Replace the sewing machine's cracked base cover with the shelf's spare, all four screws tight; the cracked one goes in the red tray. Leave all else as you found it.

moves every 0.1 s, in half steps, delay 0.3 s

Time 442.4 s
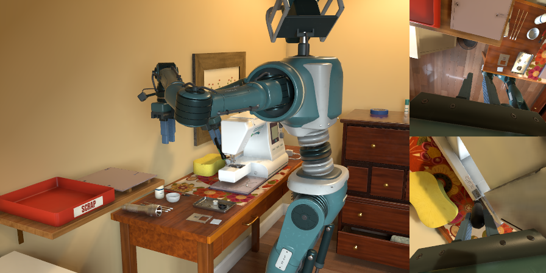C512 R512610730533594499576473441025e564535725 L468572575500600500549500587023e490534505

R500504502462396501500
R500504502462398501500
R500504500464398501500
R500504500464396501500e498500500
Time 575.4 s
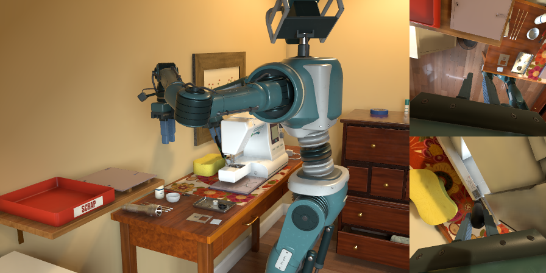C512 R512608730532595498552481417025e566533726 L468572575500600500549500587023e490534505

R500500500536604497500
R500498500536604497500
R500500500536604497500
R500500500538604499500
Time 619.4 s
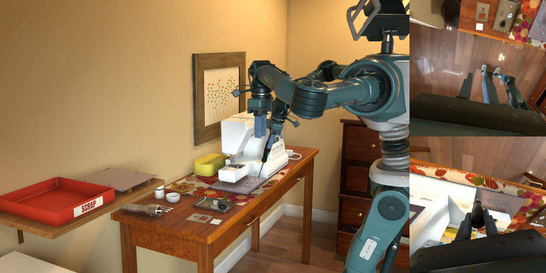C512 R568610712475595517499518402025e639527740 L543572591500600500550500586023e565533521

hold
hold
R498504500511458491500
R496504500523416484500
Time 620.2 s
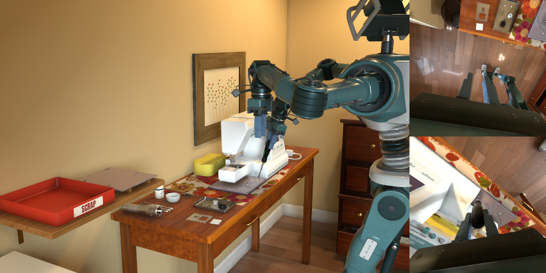C512 R567610712475595518549528418025e638525739 L543572591500600500550500586023e565533521

R498504502526396482500
R498504502524404482500e491482491
R496504502515440489500
hold
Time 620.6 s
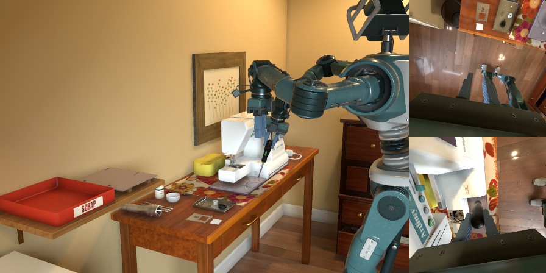C512 R567610712475595517592529473025e637522738 L543572591500600500550500586023e565533521

R498504500
hold
R498504500502492500500
R500504500511458493500
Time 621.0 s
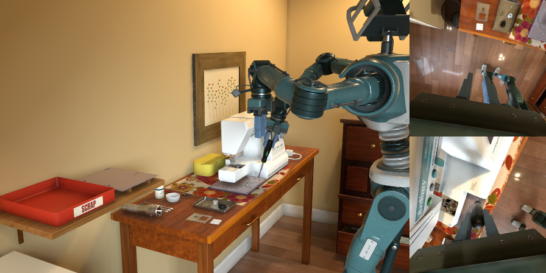C512 R567610712475595517597523510025e636519737 L543572591500600500550500587023e565533521

R500504500521420486500e500510502
R498504500526402482500
R498504500526398482500
R498504500526396482500e500500500
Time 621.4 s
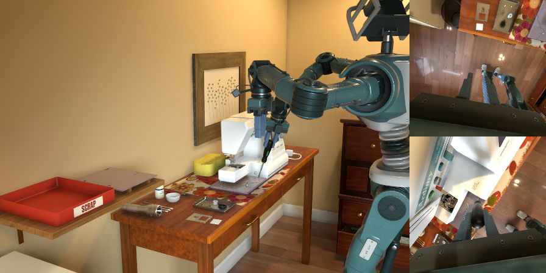C512 R567610712475595518590516541025e636520737 L542572591500600500550500586023e565533521

R498504500526396482500e500510502
R498504500526398480500
R498504500526398480500
R498504498526398482500
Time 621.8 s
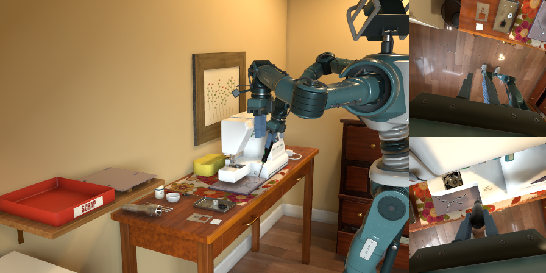C512 R567610712475595518544495590025e636519736 L543572591500600500550500586023e565533521

R500506498524404482500
R498504500515440489500
R498504500504478496500
hold
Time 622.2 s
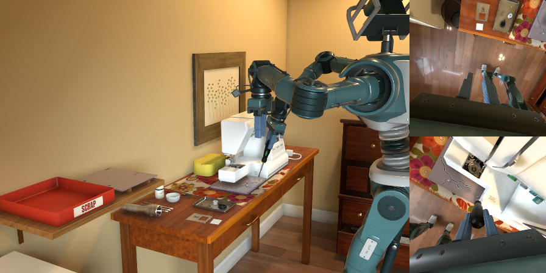C512 R567610712475595518469475592025e635518736 L543572591500600500550500586023e565533521

hold
R500500500
R500496502496508502500
R500496502489544509500
R500496500479582516500e504504504
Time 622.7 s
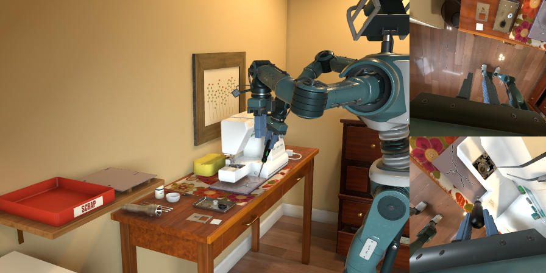C512 R567610712475595518452472583025e634517735 L543572591500600500550500586023e565533521

R500498500474600518500
R498498500474602518500
R500500502474602518500
R500500502474602520500
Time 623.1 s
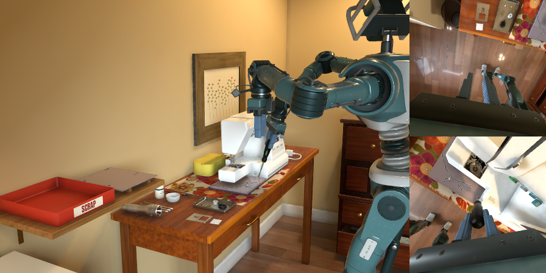C512 R567609712475595518482478596025e635517736 L542572591500600500550500586023e565533521

R500500500474602520500
R500500500474602518500e505514506
R500500500474602518500
R502500500474602520500
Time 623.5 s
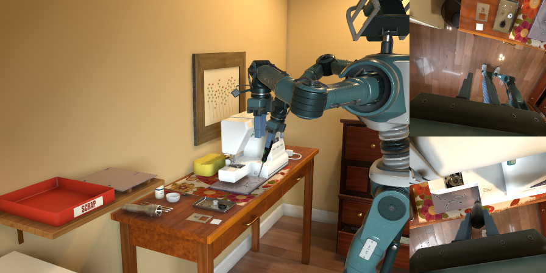C512 R567609712475595517564503577025e637522738 L542572591500600500550500586023e565533521

R502500500474602520500
R500500500474604518500e504516504
R500500500474604518500
R500500498474602520500
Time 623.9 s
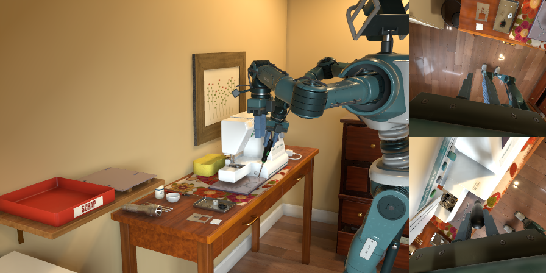C512 R568609712475595518597524508025e639526740 L542572591500600500550500586023e565533521

R502500500474602520500
R502500500474602520500e504516504
R500500500474602518500
R500500498474604518500
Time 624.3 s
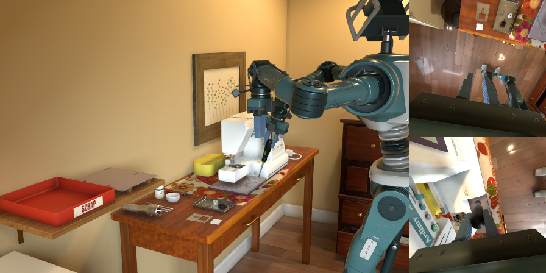C512 R568609712475595518569530434025e640531741 L542572591500600500550500587023e565533521

R500500500474604518500
R500500500474602520500e504516502
R500500500474602520500
R500498500474602518500
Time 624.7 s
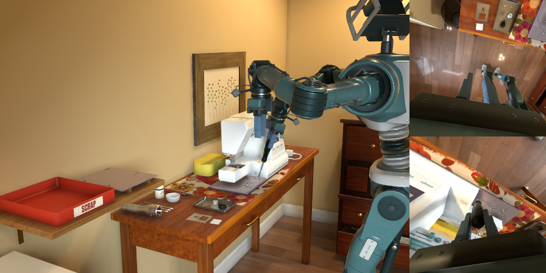C512 R568609712475595518498518402025e641535741 L542572591500600500550500586023e565533521

R500498500474602518500
R500500500474604520500
R500500500474604518500e504516500
R500500500474602518500
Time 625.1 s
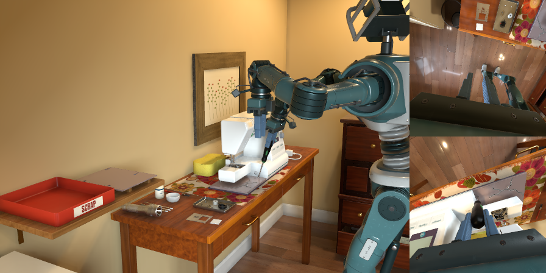C512 R568609712475595517428494430025e643539742 L542572591500600500550500586023e565533521

R498500500474602518500
R500502500476596518500
R500500500485560511500
R500498498494522505500
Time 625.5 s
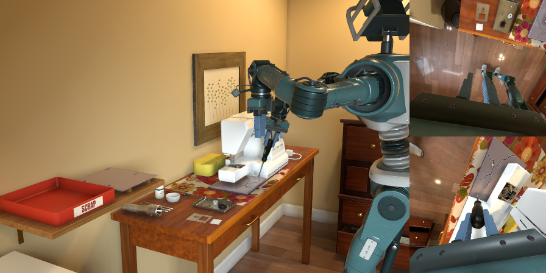C512 R568609712475595517403474503025e644544741 L542572591500600500550500586023e565533521

R500498500
R500500500
hold
R500500498
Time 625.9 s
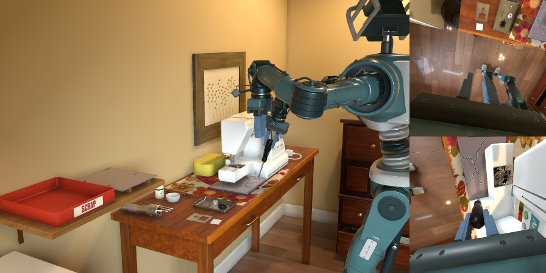C512 R567609712475595518414470540025e645546741 L542572591500600500550500586023e565533521

hold
R500504498
R500506500
R498506500
hold
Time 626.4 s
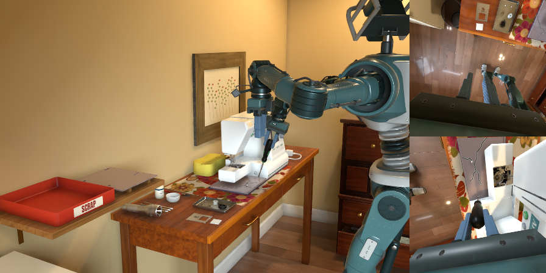C512 R567609712475595518413470540025e644546741 L542572591500600500550500586023e565533521

hold
hold
R500504500509456493500
R500504500521414484500e498476504
